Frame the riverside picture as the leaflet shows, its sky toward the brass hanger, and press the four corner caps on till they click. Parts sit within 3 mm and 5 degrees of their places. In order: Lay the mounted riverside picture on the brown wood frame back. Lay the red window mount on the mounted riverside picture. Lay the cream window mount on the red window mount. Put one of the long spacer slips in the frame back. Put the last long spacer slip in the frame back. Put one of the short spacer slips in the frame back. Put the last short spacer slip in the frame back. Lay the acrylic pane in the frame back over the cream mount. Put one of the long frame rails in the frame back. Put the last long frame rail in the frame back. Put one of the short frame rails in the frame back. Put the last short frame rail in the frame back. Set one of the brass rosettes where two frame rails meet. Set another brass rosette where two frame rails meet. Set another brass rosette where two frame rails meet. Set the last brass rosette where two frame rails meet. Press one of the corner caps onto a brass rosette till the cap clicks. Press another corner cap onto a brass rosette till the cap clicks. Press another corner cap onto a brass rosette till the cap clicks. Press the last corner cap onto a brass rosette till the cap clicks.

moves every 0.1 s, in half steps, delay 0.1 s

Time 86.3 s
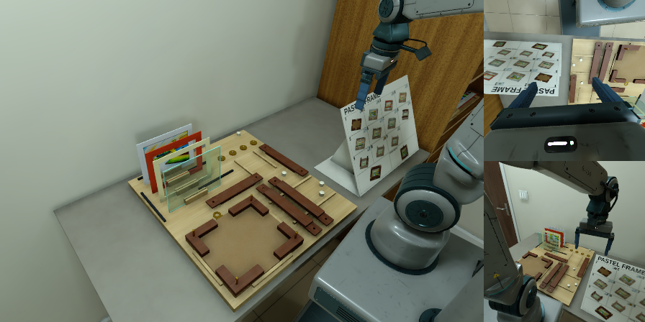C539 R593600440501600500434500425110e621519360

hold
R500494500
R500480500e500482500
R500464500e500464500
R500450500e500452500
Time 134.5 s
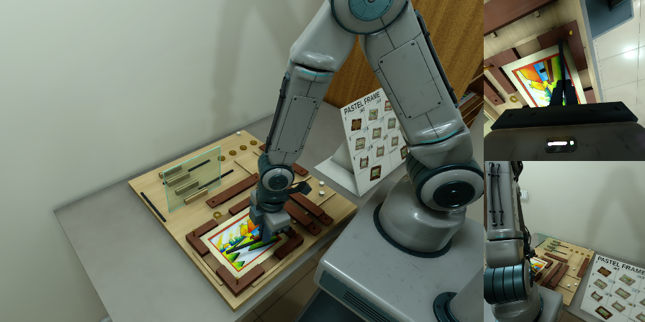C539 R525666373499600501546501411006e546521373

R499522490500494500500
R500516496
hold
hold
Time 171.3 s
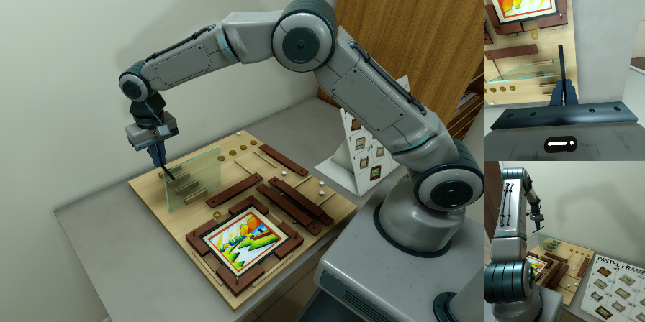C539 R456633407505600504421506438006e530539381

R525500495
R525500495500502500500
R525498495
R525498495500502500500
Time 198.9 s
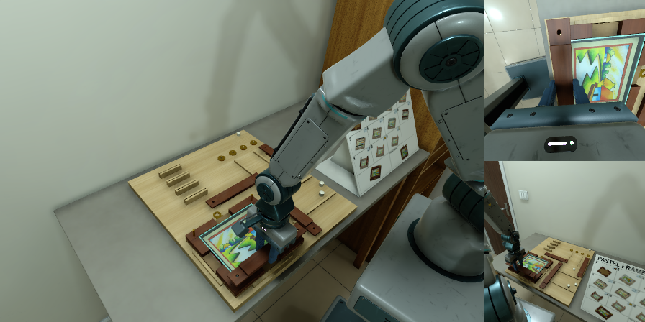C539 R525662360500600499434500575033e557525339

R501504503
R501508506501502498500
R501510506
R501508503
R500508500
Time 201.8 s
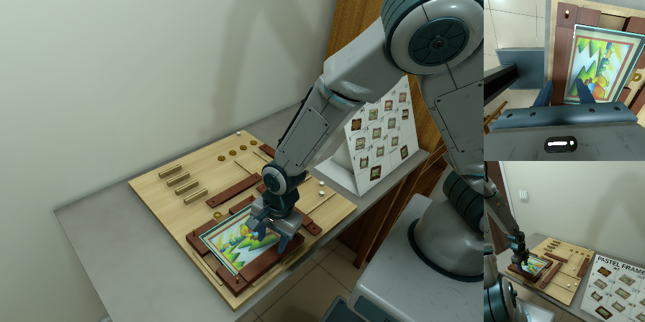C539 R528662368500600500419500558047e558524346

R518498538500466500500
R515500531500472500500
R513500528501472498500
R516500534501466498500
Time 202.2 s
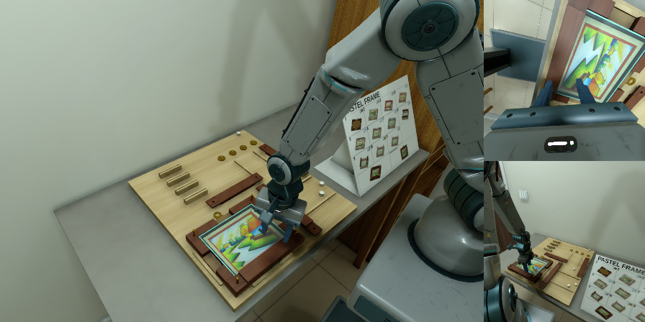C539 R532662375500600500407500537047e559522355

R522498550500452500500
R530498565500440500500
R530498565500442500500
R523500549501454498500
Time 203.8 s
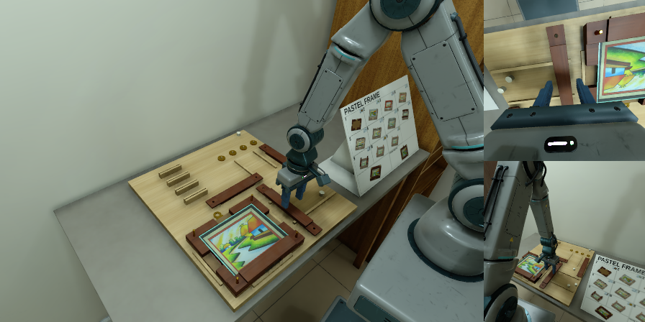C539 R546665406501600500422500438047e569524386

R502522504
R501514503500498500500
R500504500
hold
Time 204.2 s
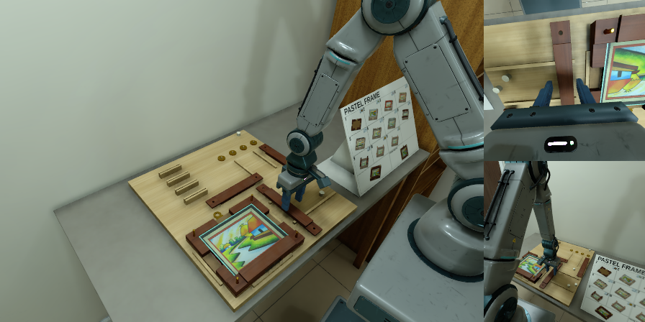C539 R547669407501600500424500435047e568527390

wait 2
R499510497
R499522494500498500500
R499528494
R498526499
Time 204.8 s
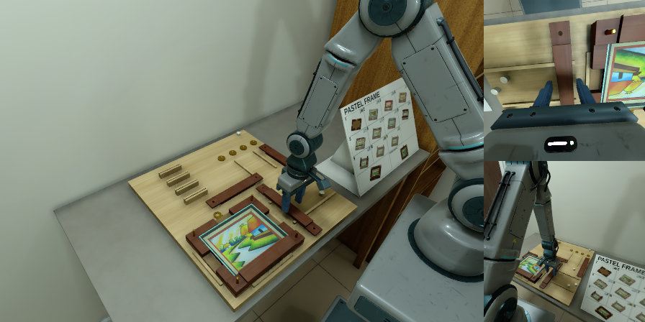C539 R547672407501600500424500434047e565529391

R500516500
hold
hold
hold
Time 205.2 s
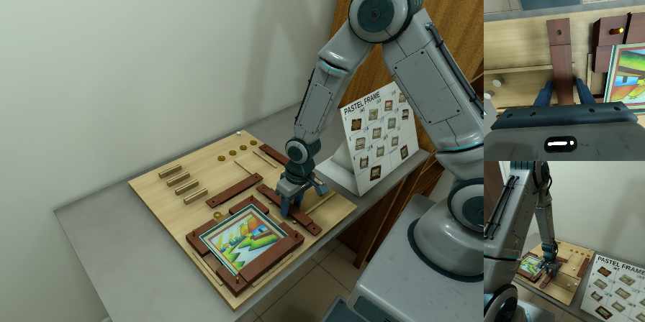C539 R546674407501600500425500434047e564531392

hold
R500500500500500500460
R500500500500500500460
R500500500500500500460
R502500501500500500490
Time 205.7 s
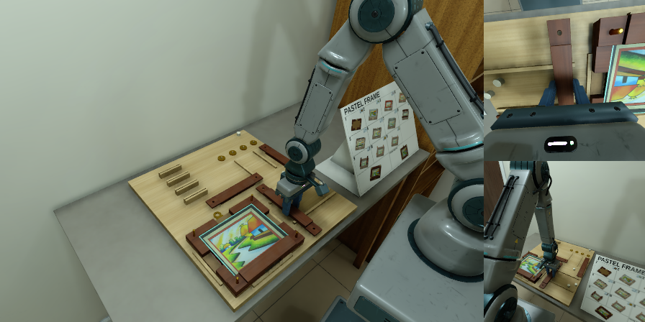C539 R546674407501600500425500434033e564531392

R500492500500500500490
R500480500500500500490
R496470500500496500500
R494468498500494500500
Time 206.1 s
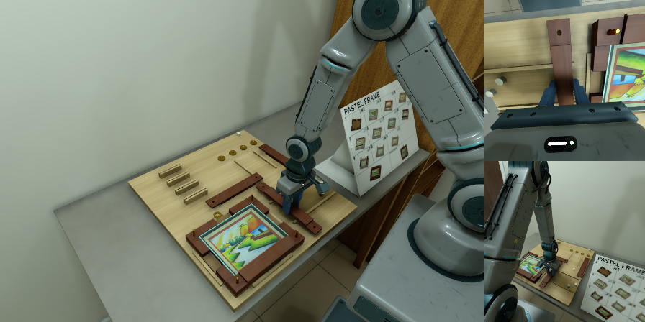C539 R546672407501600500425500434033e565529391

R488466497500488500500
R479458496500480500500
R474452495500474500500
R473450494500474500500
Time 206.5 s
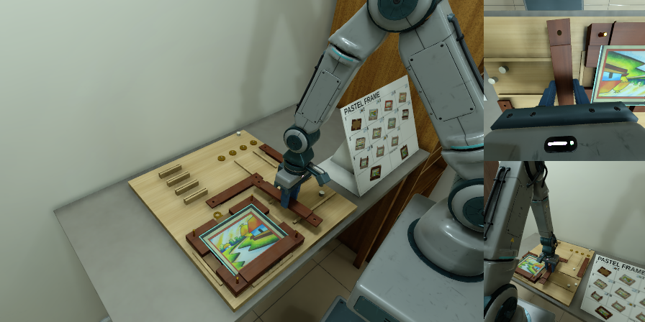C539 R543664406500600500432500426033e569525388

R474460495500476500500
R476474496500478500500
R468486494500470500500
R453490491500454500500
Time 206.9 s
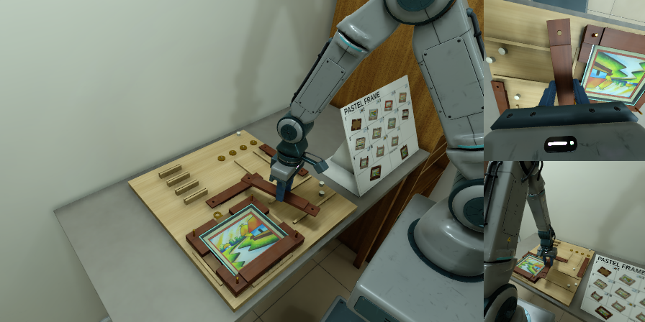C539 R537657405501600500449500414033e572521384

R438492486500438500500
R429494485499430502500
R426494485499428502500
R425494487499426502500
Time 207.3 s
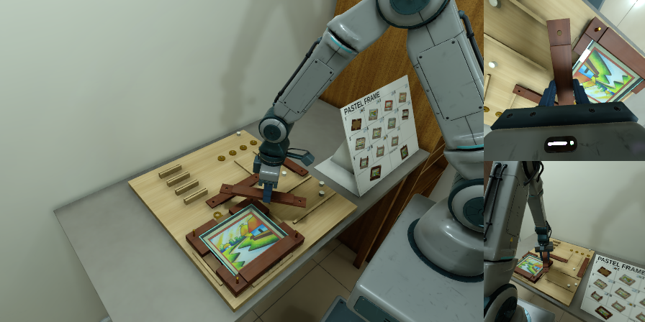C539 R525656402500600500486500401033e570522385

R426494485500428500500
R430496486500432500500
R443496489502444501500
R462498492501462503500
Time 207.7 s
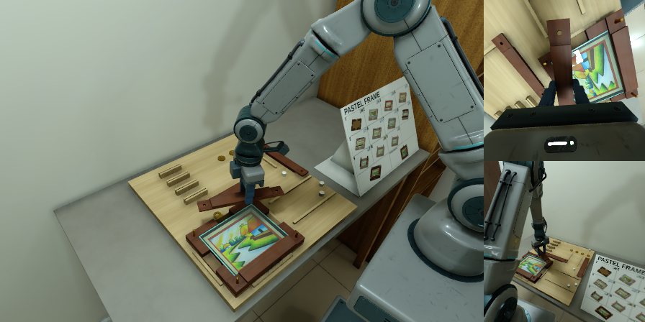C539 R510655400501600500539500408033e564528389

R473504494499472502500
R470516495500472500500
R468526494500470500500
R471526493500472500500
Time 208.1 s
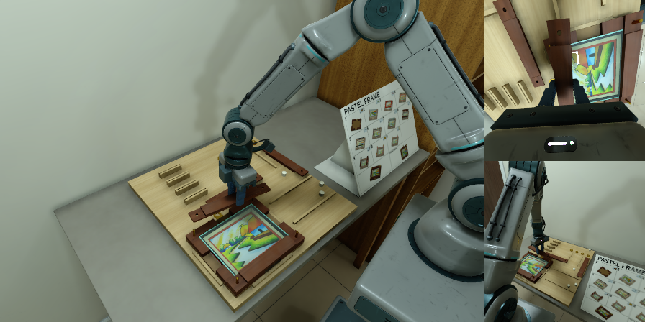C539 R504657398500600500557499418033e561533391

R482522495499480502500
R489522498500488500500
R494518498500494500500
hold
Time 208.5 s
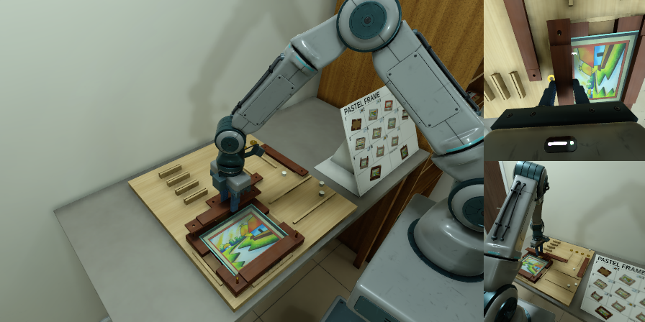C539 R501662398500600499565499424033e558536392

R500502500
R502500501
hold
hold
hold
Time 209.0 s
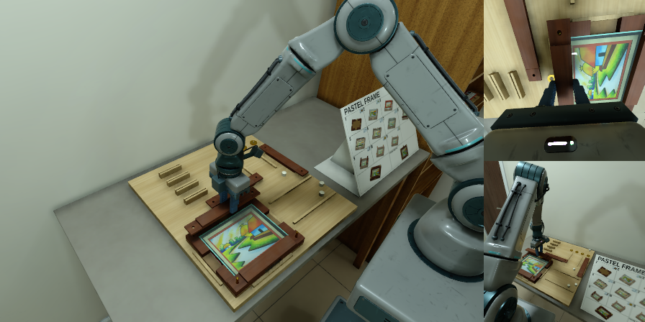C539 R501662398500600499566499424033e557537392

R501504503
R501508503502500501500
R501510503
R500508500
R500508500
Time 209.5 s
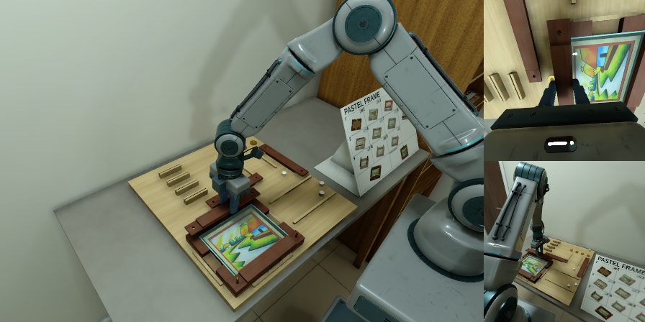C539 R501664398500600500566500424033e557537392

R500510500
R500518500
R499524502
R498524503
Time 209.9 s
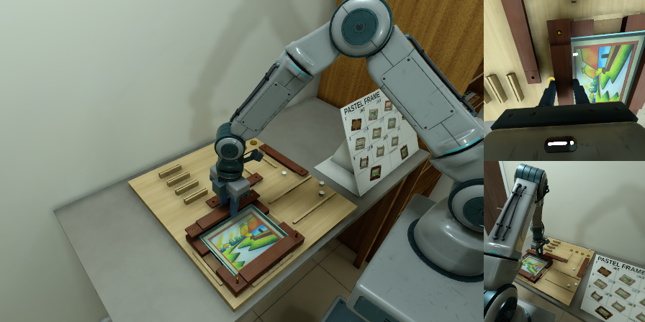C539 R501666398500600500566500425033e556539393

R498520503
R500512504
R500508504
hold
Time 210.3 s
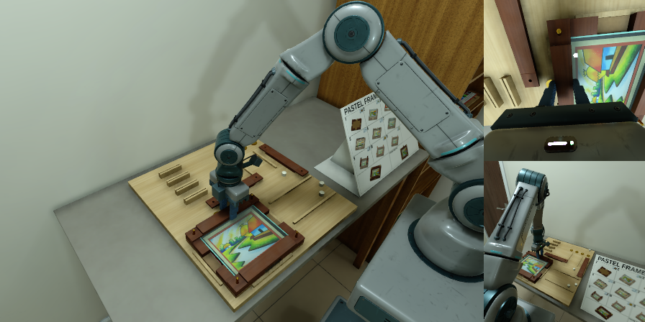C539 R500670398500600500566500425033e554542393

hold
hold
R500500500500500500500
hold
hold
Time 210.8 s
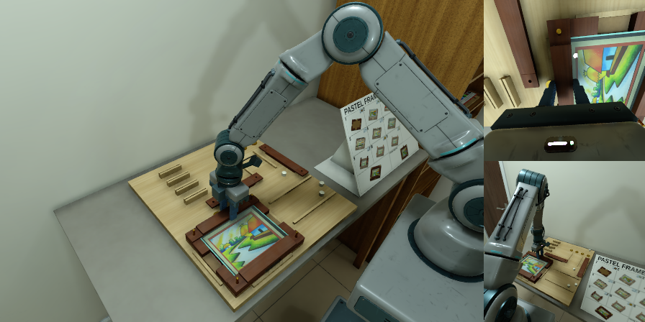C539 R500670398500600500566500425033e553542393

hold
R499500502500500500514
hold
hold
hold
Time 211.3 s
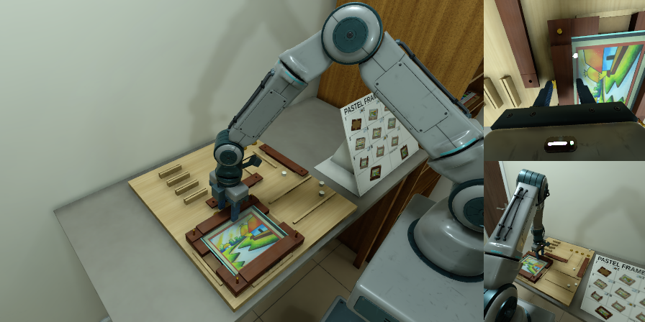C539 R500670399500600500566500425047e553542393

R502494501
R501482503
R500472507
R501476513
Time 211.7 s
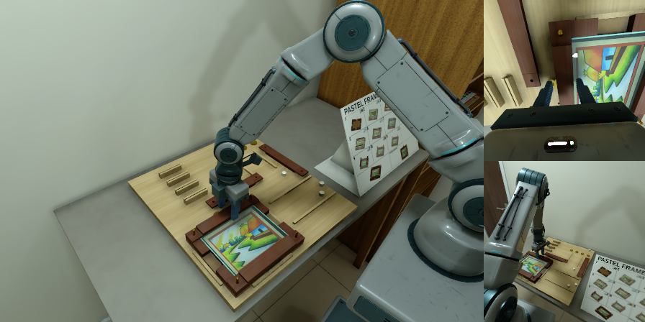C539 R500668399500600500566500425047e554541393

R503482521
R507486533
R507488540
R508494539
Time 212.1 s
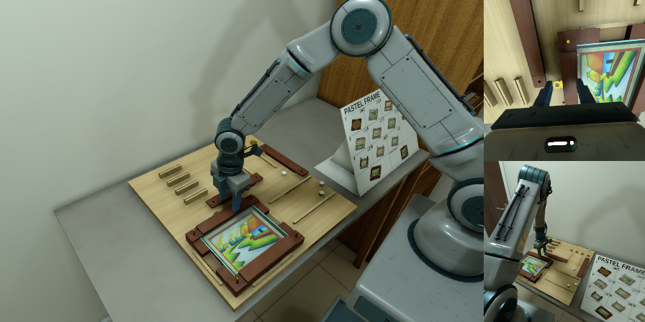C539 R501665404500600500566500425047e557539395

R507500533
R508502536501500498500
R507500540
R506500542
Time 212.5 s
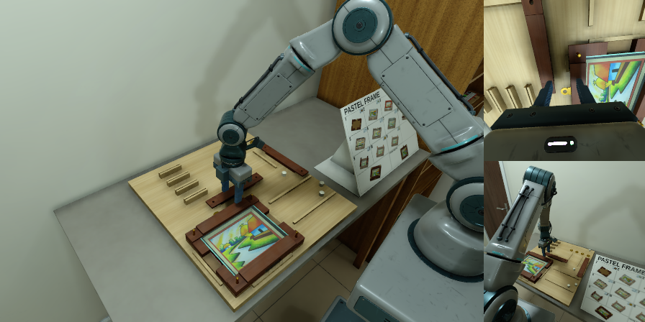C539 R503664412501600500566499425047e560540400

R507502538
R508502536
R508504536
R507508540
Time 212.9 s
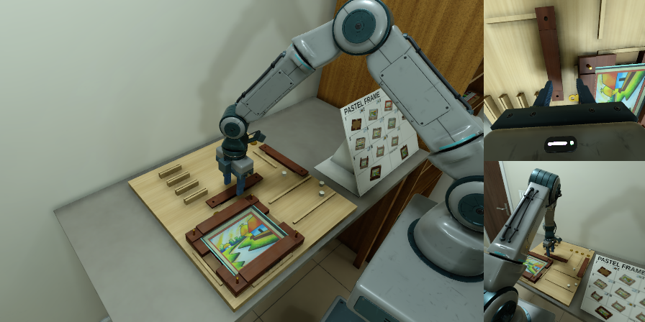C539 R504665419501600500566500425047e561542403

R507512540501502498500
R506512535
R505514525
R505522515
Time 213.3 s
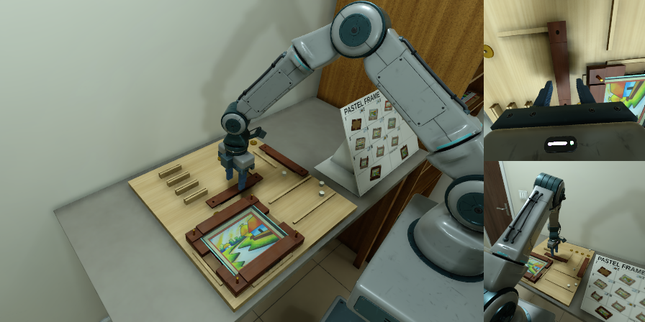C539 R505667427502600501565499424047e562545407

R502524508
hold
hold
hold
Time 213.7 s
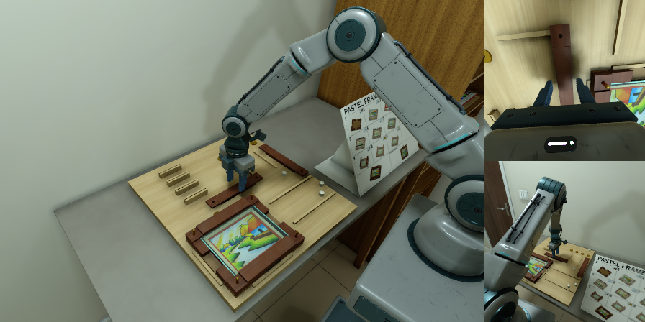C539 R505670428502600501565499424047e561547408

hold
hold
R499512497
R499524497502500501500
R499532497
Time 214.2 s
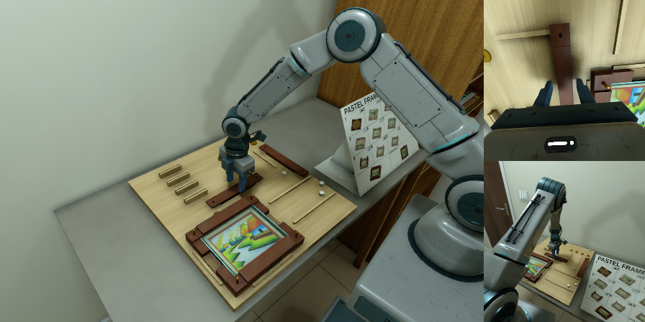C539 R505673428502600501565500424047e560549408

R500526500
R502516501
hold
R500500500
